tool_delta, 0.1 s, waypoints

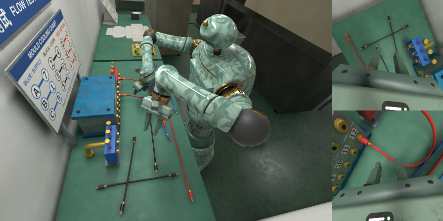R -134 687 787, -37 89 27, 59 0 81, 34. L -17 494 344, -22 88 -42, -89 0 46, 34. Base. Camera 790, 6 74 67, 100 -9 0

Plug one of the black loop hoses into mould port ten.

R451483486487500524500 L499501500500499500500
